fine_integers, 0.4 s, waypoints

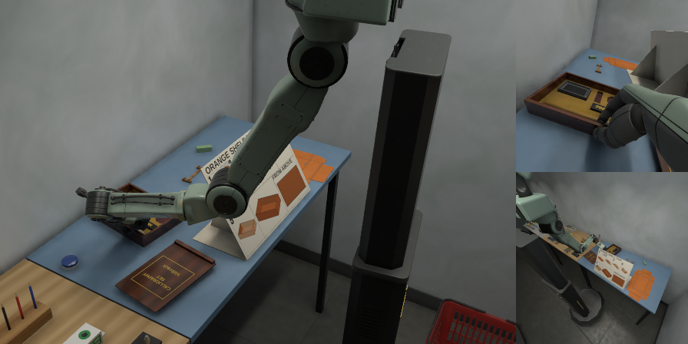R 630 -50 40, 31 -17 -94, -37 -93 4, 0, tips 21 46 148, 25 66 151, 8 54 76, -14 51 67. Base. Camera -181 1058 1093, 29 -79 -54, -94 -35 2
62986,-5020,3975,29382,-5583,5149,0,2105,4601,14850,2470,6580,15058,793,5369,7578,-1358,5137,6749,0,0,0

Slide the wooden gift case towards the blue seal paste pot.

64420,-909,4091,29189,-6194,5022,46,2261,6536,14140,2584,4482,14168,795,5293,7638,-1355,5098,6767,8,0,4
